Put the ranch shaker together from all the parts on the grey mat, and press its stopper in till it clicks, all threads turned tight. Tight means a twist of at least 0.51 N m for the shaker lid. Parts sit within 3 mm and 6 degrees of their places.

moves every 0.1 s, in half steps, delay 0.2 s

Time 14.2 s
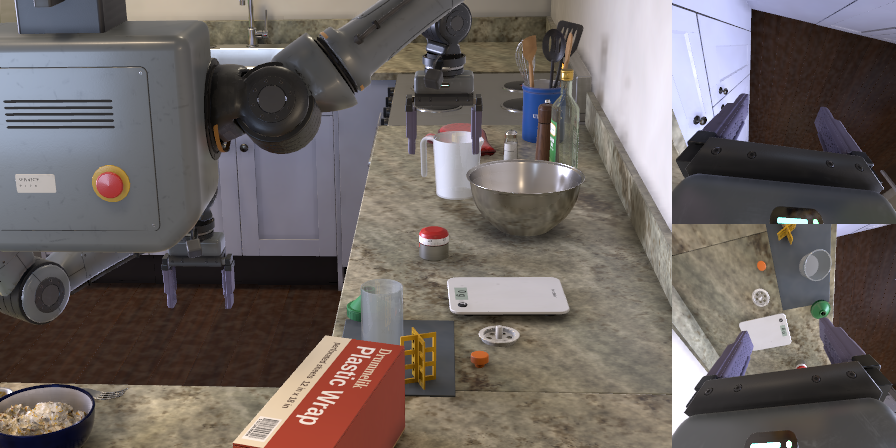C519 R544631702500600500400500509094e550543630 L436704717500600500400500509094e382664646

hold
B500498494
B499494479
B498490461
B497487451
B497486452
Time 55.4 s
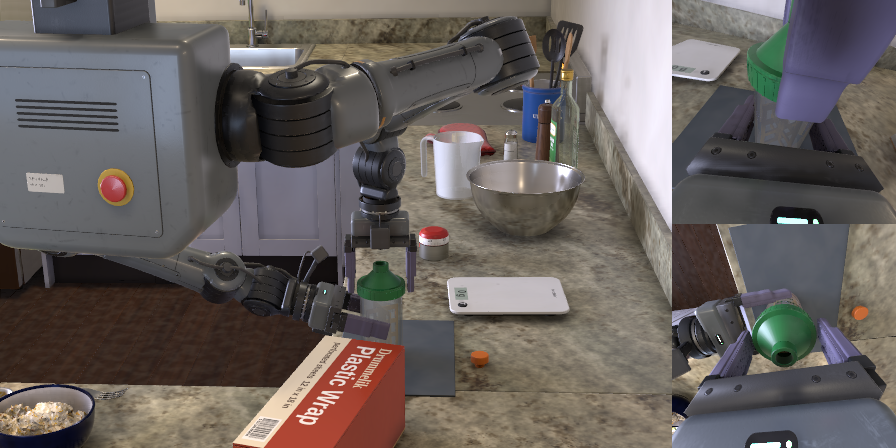C519 R517687690500600500600500496089e558579641 L520701689597524491491500400072e386650680

R500500500500500500460
hold
R500500500500502500460
R500500500500502500490
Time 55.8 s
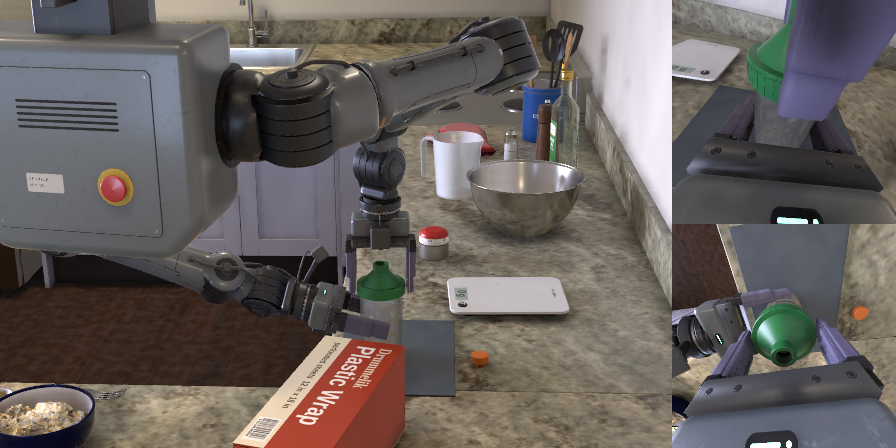C519 R517687689500600500600500497081e558579641 L520701689597524491491500400072e386650681

R500500500500508500490
R500500500500544500490
R500500500500584500500
R500500500500600500500
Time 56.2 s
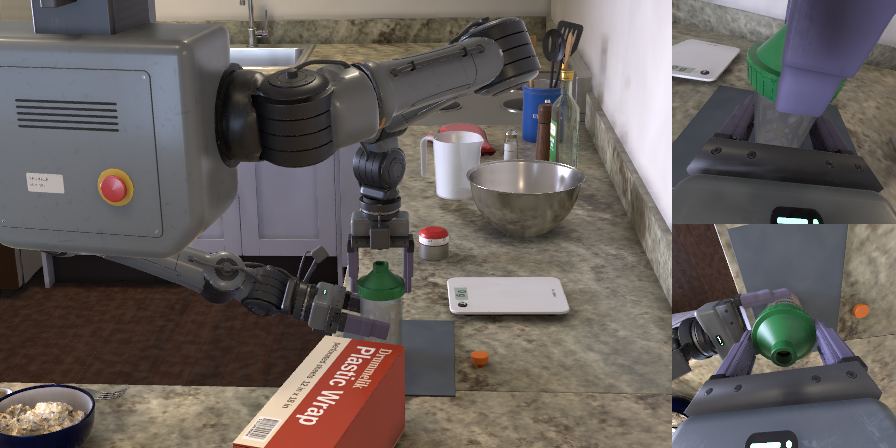C519 R517687689500600500599500489080e558579641 L520701689597524491491500400072e386650681

R500500500500604500500e501512498
R500502500500606500500
R500502500500604500500
R500502500500604500500
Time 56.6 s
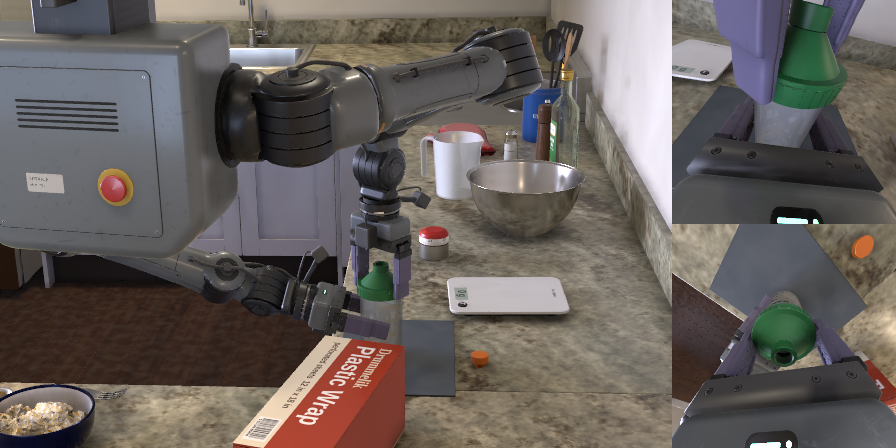C519 R517687689500600500565500424080e559583640 L520702689597524491491500400072e386650681

R500502500500604500500e504514495
R499502502500606500500
R499502502500606500500
R500502500500604500500e502512495 Le500502500
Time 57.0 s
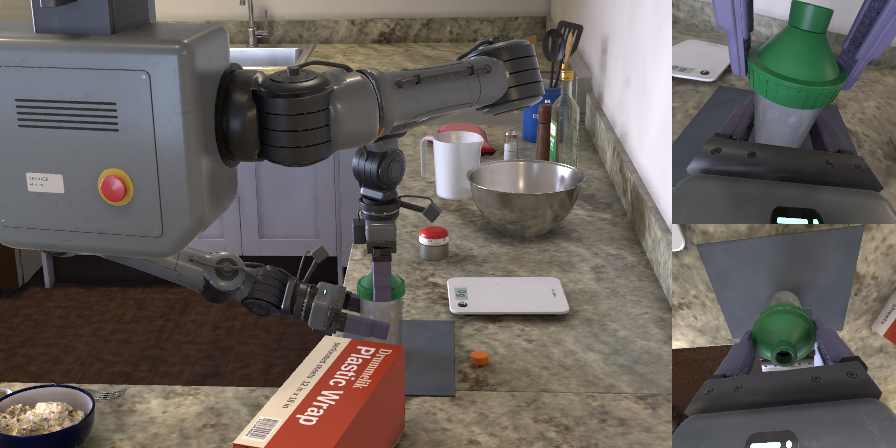C519 R517687689500600500491500400080e560586639 L520702689597524491491500400072e386650681

R500502500500604500500
R499502502500606500500
R499502502500604500500e502512496
R500502500502604501500
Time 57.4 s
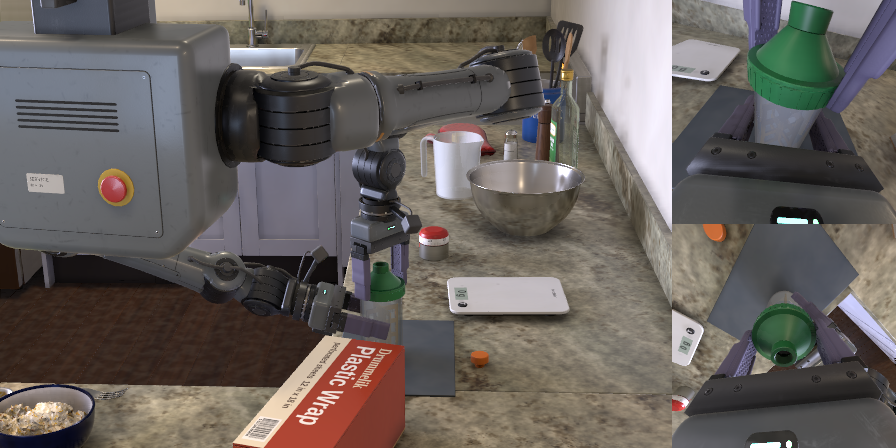C519 R517687689500600499422500437080e560589638 L520701689597524491491500400072e386650681

R500502500502606501500
R499502502500606500500e501510498
R499502502500598500500
R499502502502560501500
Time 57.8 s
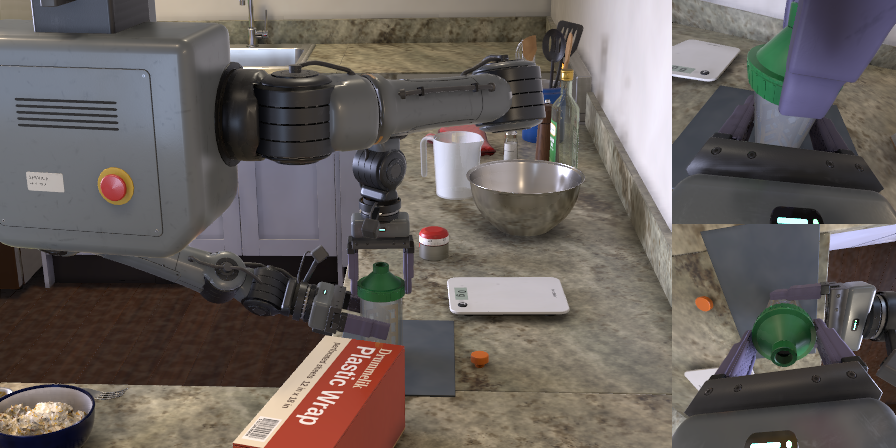C519 R517687689500600499400500502080e561593637 L520702689597524491491500400072e386650680

R500502500502520501500
hold
hold
R499502502500500500510
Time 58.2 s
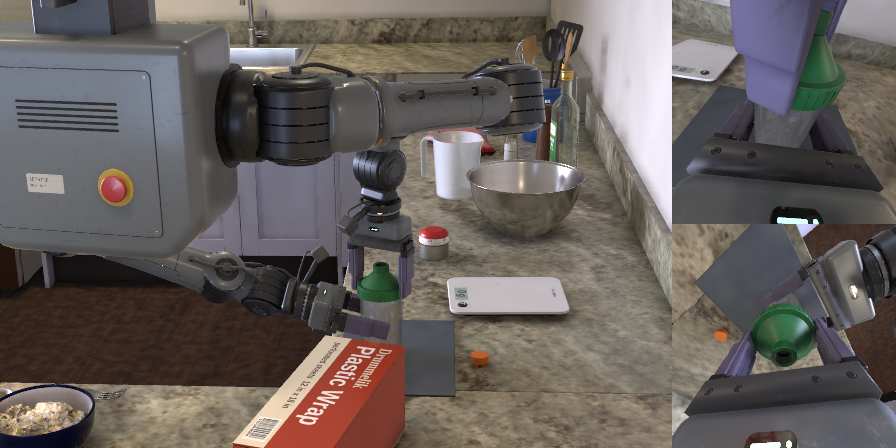C519 R517687689499600499412500548080e561594637 L520702689597524491491500400072e386650681

hold
hold
hold
hold
hold
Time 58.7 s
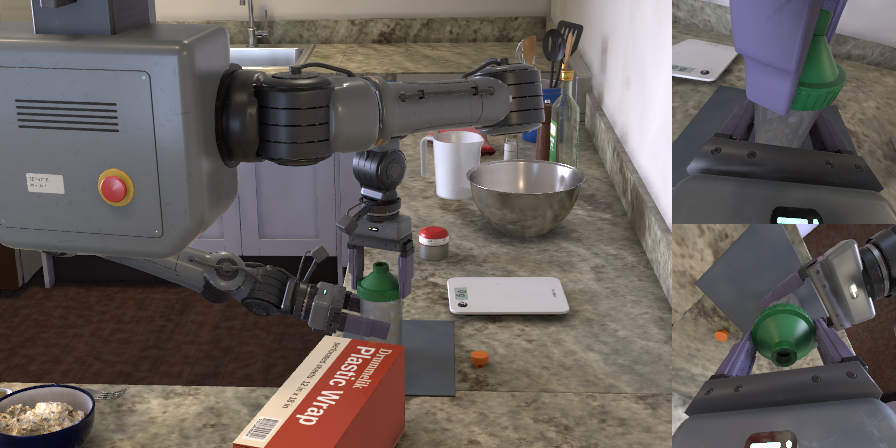C519 R517687689500600499412500548084e561594637 L520701689597524491491500400072e386650681

R500498500502476501500
R500498500502436501500
R500500500500408500500e498486505
R500500500500400500500
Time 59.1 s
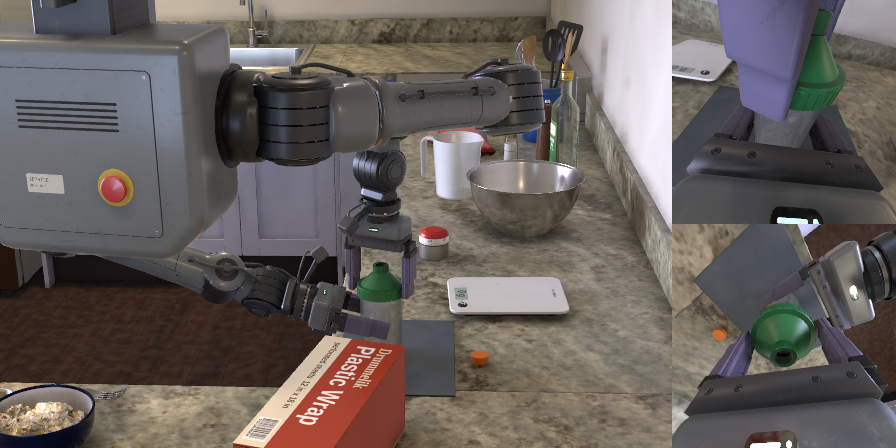C519 R517688689499600500409499541090e561594637 L520701689597524491491500400072e386650681

R500500500500400500500
R501500498500400500500e498486505
R500500500500400500500
R500500500502400501500
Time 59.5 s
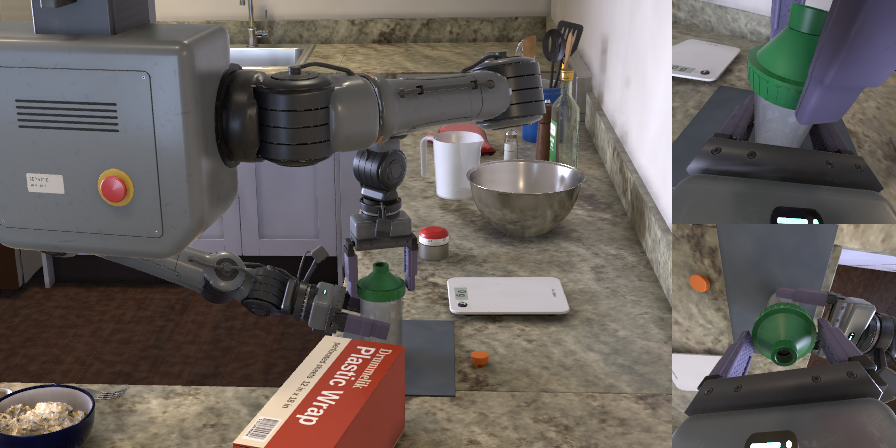C519 R517688689500600500405499470090e561591638 L520701689597524491491500400072e386650681

R500500500502398501500
R500500500500400500500e497482507
R499500502500400500500
R500500500500400500500
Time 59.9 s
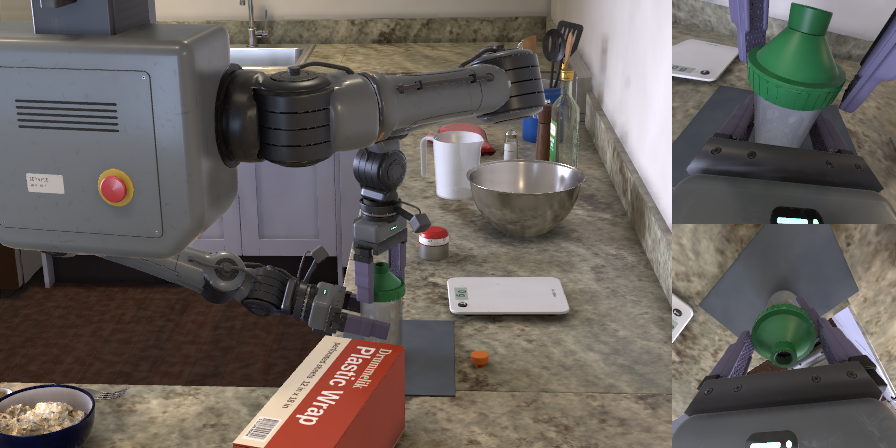C519 R517688689499600500453500412090e560589638 L520702689597524491491500400072e386650681

R501500498500400500500
R500500500500400500500e495484506
R500500500500400500500
R500500500502400501500
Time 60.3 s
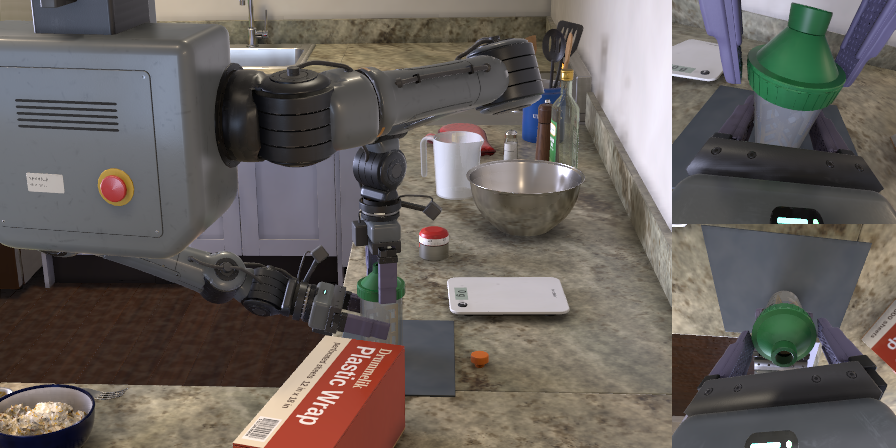C519 R517688689500600500527500404090e560586639 L520702689597524491491500400072e386650680

R500500500502400501500e496480505
R500500500500400500500
R499498502500400500500
R498502499500400500500
